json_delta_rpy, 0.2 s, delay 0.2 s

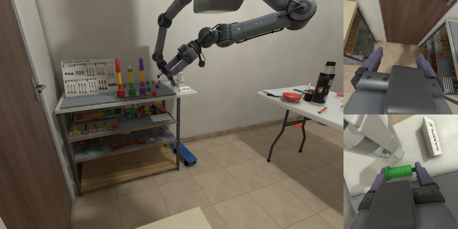R 100 -504 871, -53 -6 -85, 5 99 -9, 76. L 357 321 1162, 78 0 -62, 0 -100 0, 94. Base. Camera 587 1146 1326, -25 -88 -41, -96 27 0

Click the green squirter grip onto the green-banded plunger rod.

{"right": {"position": {"x": 12.1, "y": 7.7, "z": 17.3}, "rotation": {"roll": 0.3, "pitch": -3.7, "yaw": 0.3}, "grip": 0.70}}
